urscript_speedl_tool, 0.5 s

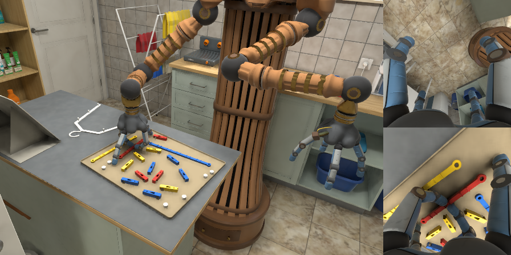R -218 695 986, 0 100 0, 90 0 -43, 7, tips 0 -13 162, 133 0 168, 1 13 162, -132 0 168. L 502 554 737, 0 100 0, -95 0 32, 195, tips 0 110 179, 110 0 179, 0 -110 179, -110 0 179. Base. Camera 704, 3 50 86, 100 -6 0

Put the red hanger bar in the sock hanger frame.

speedl(in_tool([0.011, -0.064, -0.092, 0.00, 0.01, 0.35]), a=5) # right
rq_move(255) # right
set_thumb([0.000, 0.000, 0.000]) # right
set_index([-0.014, 0.000, 0.007]) # right
set_middle([-0.002, -0.001, -0.001]) # right
set_ring([0.021, 0.000, 0.012]) # right
speedl(in_tool([0.000, 0.000, 0.001, 0.00, 0.00, 0.00]), a=5) # left
rq_move(0) # left
set_thumb([0.000, 0.000, 0.000]) # left
set_index([0.000, 0.000, 0.000]) # left
set_middle([0.000, 0.000, 0.000]) # left
set_ring([0.000, 0.000, 0.000]) # left
set_base([0.000, 0.000, 0.000])
